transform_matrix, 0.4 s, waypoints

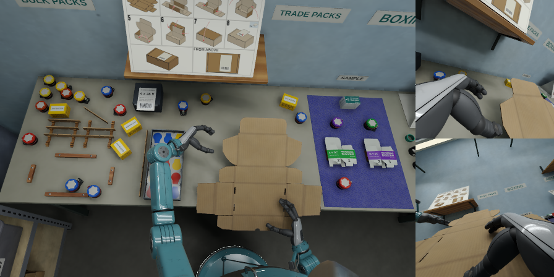R 338 -77 4, 58 77 -26, 74 -36 57, 96, tips 15 -9 122, 22 106 124, 4 106 125. L 586 195 141, -6 -90 -44, -99 -1 15, 70, tips 15 -4 125, 21 -89 125, 4 -89 125. Base. Camera 178 244 1095, 40 -4 -92, 2 -100 5
right matrix: -0.345 0.740 0.578 0.338 0.517 -0.364 0.774 -0.077 0.783 0.566 -0.257 0.004; gripper: 0.096; thumb: 0.015 -0.009 0.122; index: 0.022 0.106 0.124; middle: 0.004 0.106 0.125
left matrix: 0.134 -0.989 -0.056 0.586 -0.441 -0.009 -0.898 0.195 0.888 0.146 -0.437 0.141; gripper: 0.070; thumb: 0.015 -0.004 0.125; index: 0.021 -0.089 0.125; middle: 0.004 -0.089 0.125
base: 0.000 0.000 0.000

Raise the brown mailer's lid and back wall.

right matrix: -0.336 0.746 0.575 0.339 0.520 -0.362 0.774 -0.077 0.785 0.559 -0.266 0.001; thumb: 0.010 -0.007 0.122; middle: 0.002 0.102 0.126
left matrix: 0.135 -0.989 -0.057 0.605 -0.441 -0.009 -0.898 0.164 0.888 0.146 -0.437 0.138
